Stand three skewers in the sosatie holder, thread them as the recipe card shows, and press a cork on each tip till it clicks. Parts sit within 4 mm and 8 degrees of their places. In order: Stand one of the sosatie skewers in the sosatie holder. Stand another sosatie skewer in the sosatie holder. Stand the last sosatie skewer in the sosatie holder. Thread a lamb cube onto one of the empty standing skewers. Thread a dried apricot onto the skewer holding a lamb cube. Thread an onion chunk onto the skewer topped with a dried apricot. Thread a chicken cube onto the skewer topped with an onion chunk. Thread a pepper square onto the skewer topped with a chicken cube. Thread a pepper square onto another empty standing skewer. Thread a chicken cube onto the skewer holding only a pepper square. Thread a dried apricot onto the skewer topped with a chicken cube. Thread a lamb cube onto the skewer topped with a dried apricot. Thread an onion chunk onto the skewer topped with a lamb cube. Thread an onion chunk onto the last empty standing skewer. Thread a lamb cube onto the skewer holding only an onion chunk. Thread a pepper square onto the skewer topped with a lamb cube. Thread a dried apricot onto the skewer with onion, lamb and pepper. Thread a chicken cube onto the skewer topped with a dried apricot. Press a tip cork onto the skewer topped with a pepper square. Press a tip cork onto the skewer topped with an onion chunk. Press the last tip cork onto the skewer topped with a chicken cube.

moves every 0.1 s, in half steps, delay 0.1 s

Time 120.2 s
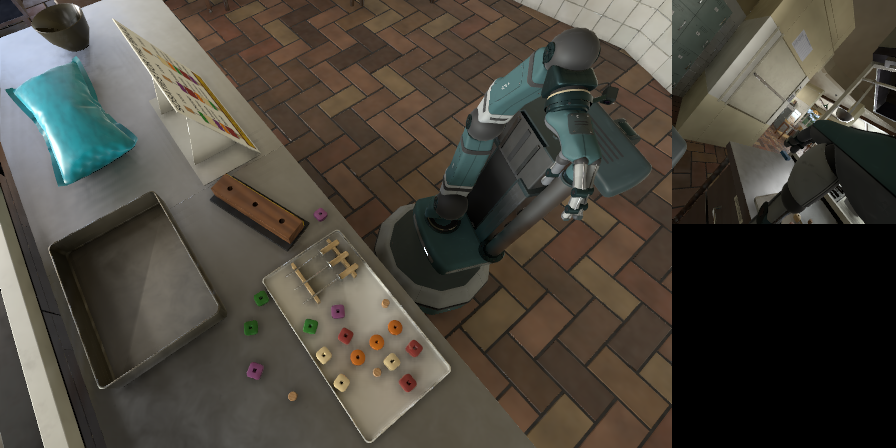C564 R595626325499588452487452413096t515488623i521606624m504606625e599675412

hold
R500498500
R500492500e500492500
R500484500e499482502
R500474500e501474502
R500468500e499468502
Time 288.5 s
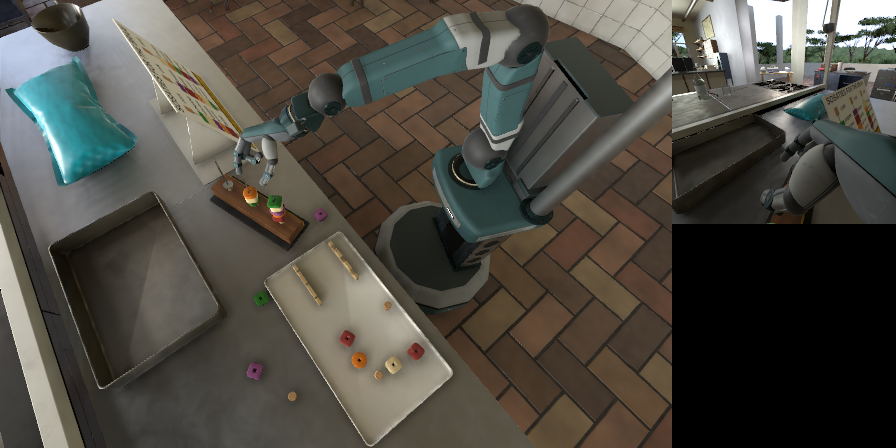C564 R452648350470576442410499544030t515516624i515577626m506543574e579598391

R560540411511472497500
R560542411511472497500
R560544411511472497500
R558546410511472497500
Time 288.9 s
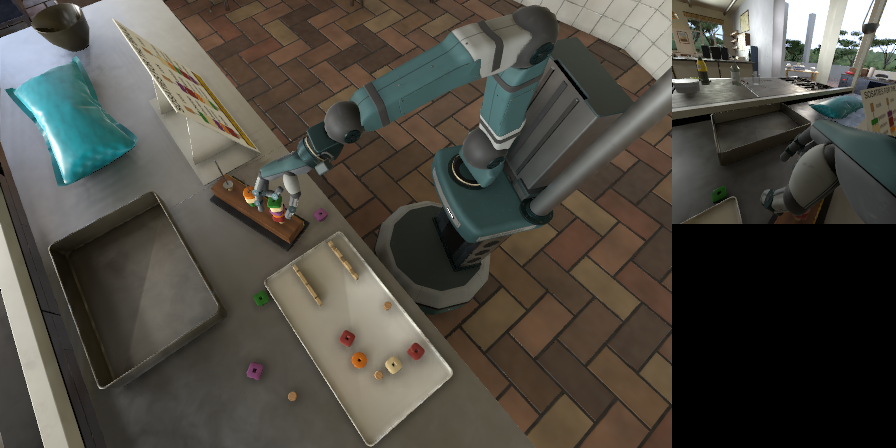C564 R465656332484582445403498525030t515516624i515577626m506543574e582597389

R560546411511470499500
R560544411511470499500
R562544411511470499500
R562546411511470499500
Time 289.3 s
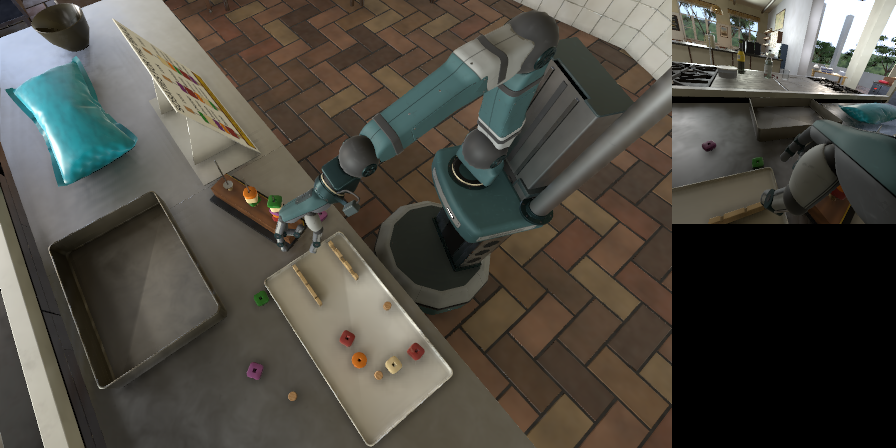C564 R477666314496586450400498504030t515516624i515577626m506543574e581598386

R562546411511470499500
R560544411510470501500
R560544409510470501500
R562544411510470501500
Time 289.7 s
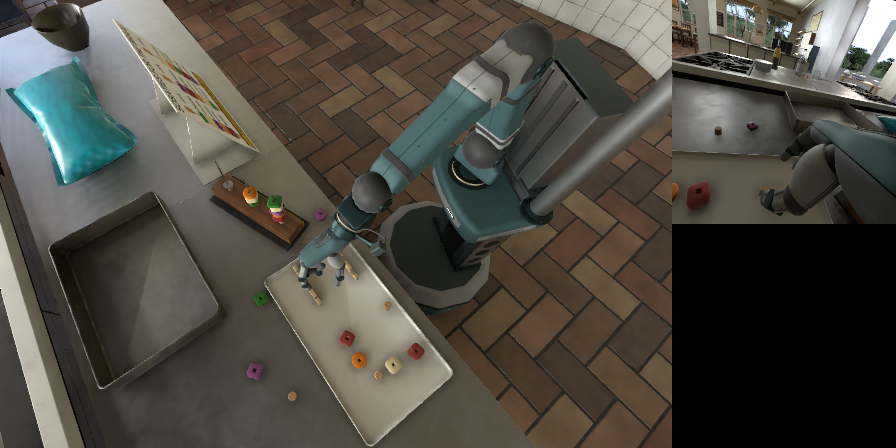C564 R490676297506590458402498482030t515516624i515577626m506543574e578599380

R560542419510472501500
R551536429508476500500
R540528445504482501500
R527518462502488501500
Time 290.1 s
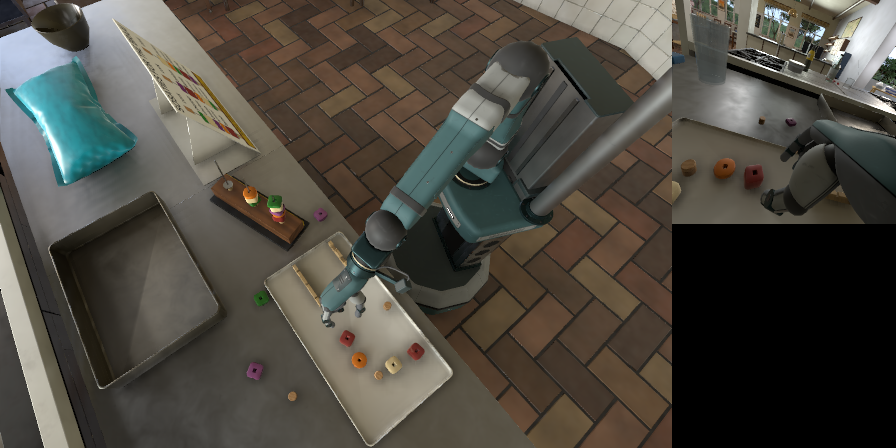C564 R501685281513593467407500463030t515516624i515577626m506543574e575602372

R517508478502494501500
R509504490
R505500495
R502500499500500500500
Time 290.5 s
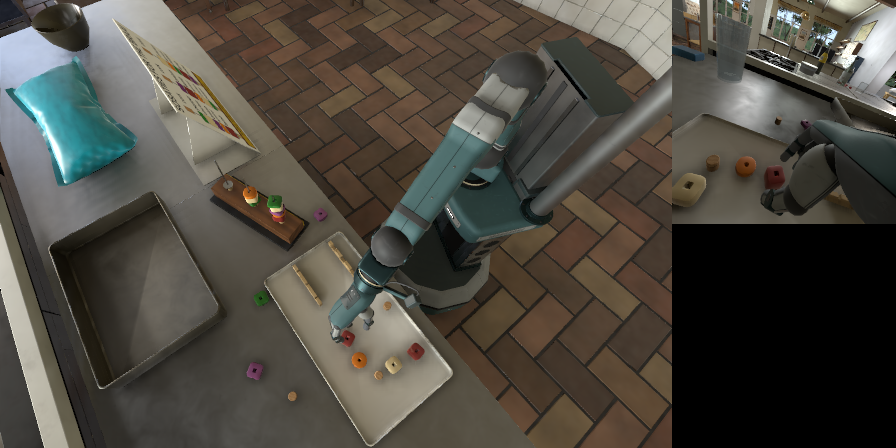C564 R505688275515594469410500457030t515516624i515577626m506543574e574603369

hold
hold
hold
hold
R491508495
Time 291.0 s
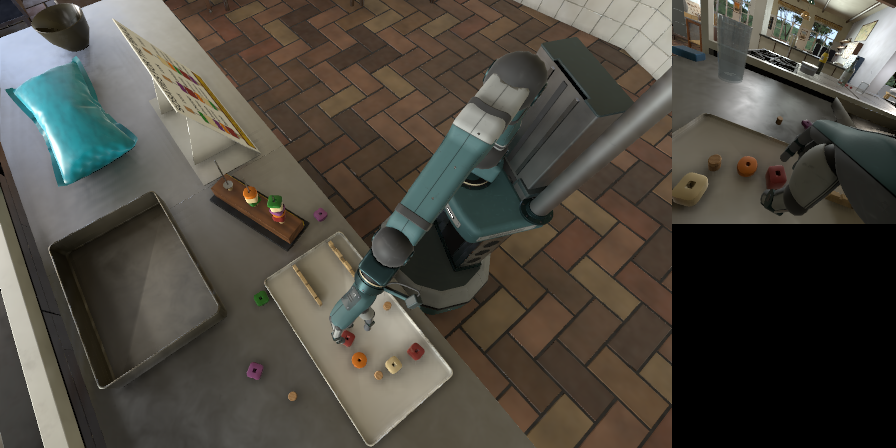C564 R506688275515594469410500457030t515516624i515577626m506543574e574603368

R483518493500502500500
R483530493
R488536497
R494534498
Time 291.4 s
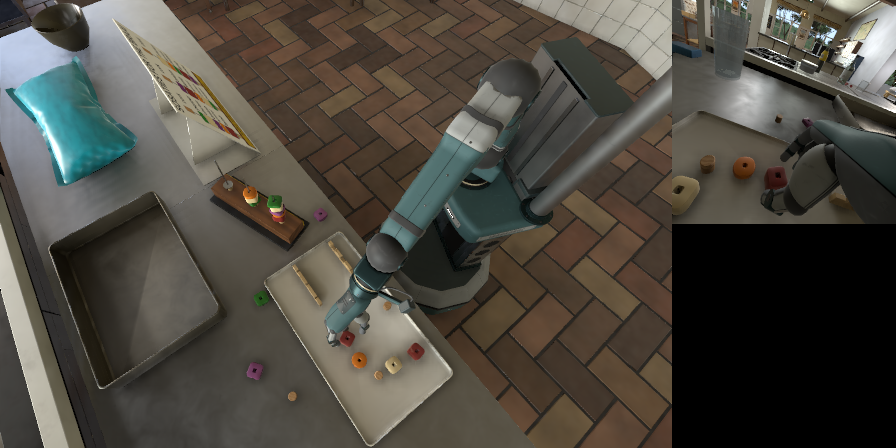C564 R503692274515594469409500458030t515516624i515577626m506543574e572605366

R498526499
hold
R499504502
hold
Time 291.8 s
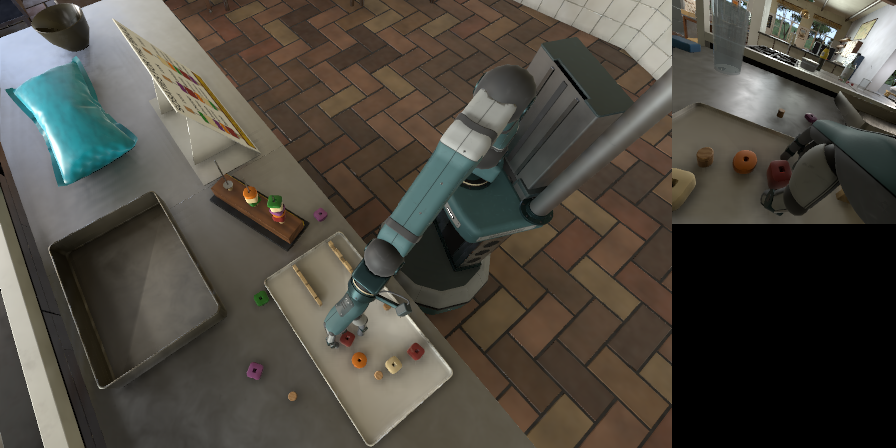C564 R502697274514594469409500458030t515516624i515577626m506543574e570606364

hold
Rt500505500i500494500
hold
Ri500494500
Rt500504500i500494500
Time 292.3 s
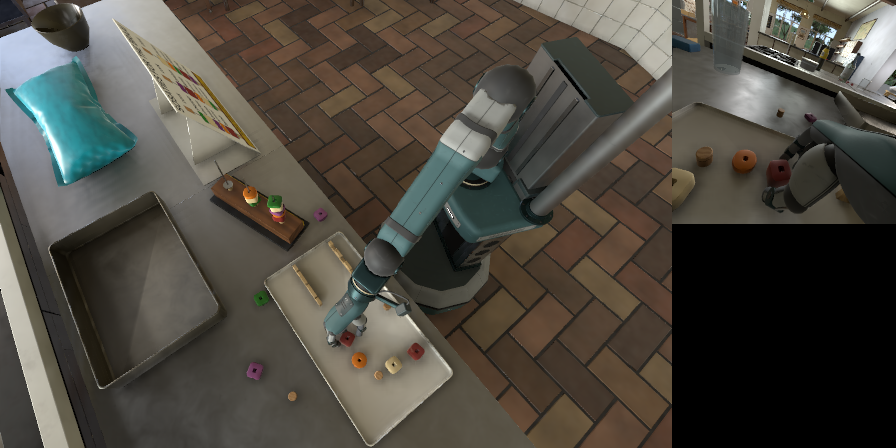C564 R502697274514594469409500458024t515520624i515573626m506543574e570606364

Rt500504500i500494500
Rt500504500i500493500
Rt500504500i500493500
Rt500502500i500496499
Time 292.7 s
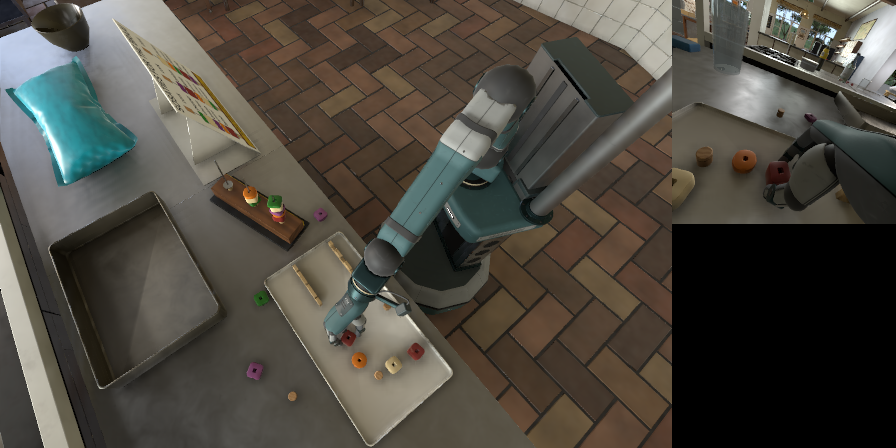C564 R502697274514594469409500458018t515522624i515567626m506543574e570606364

Rt500507499i501493498m500500498
Rt501511497i502490496m500500497
hold
Rt500513497i501489497m500500497
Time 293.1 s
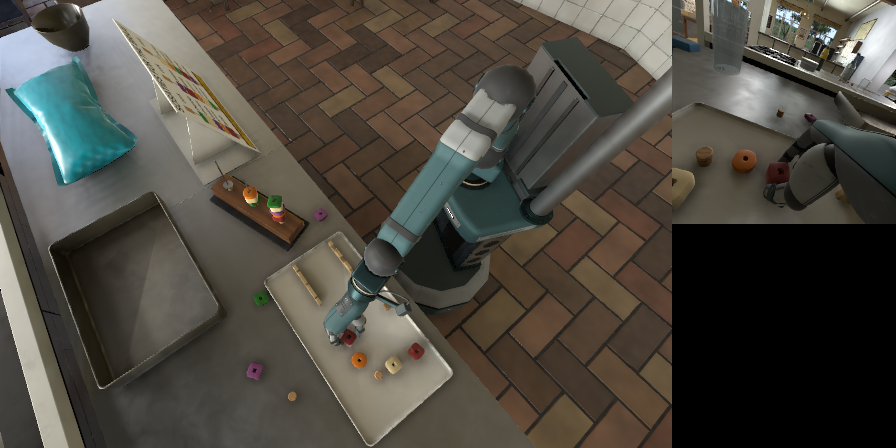C564 R502697274514594469409500458016t516524624i516565625m507544572e570606364

Rt500512498m500500497
Rm500500497
R500496500m500500497
R500484500
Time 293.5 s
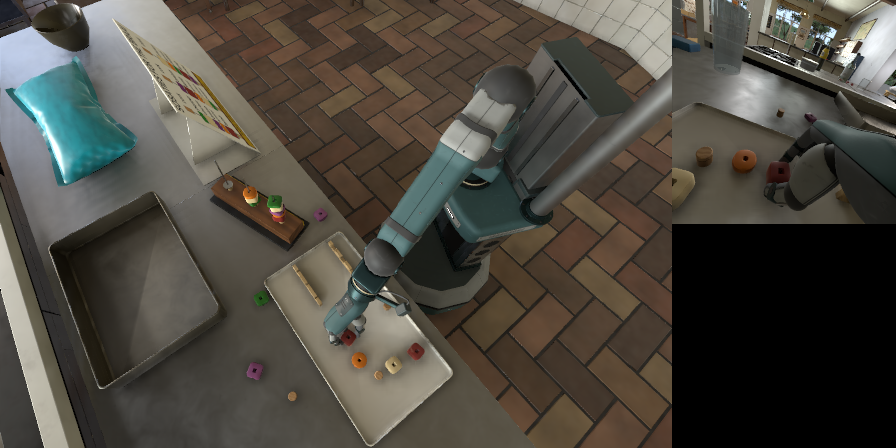C564 R502697274515594469409500458016t515524624i515565625m507544569e570606364

R497468503m500500497
R487454517500504500500
R476448533500508500500m500500497
R462450556500512500500
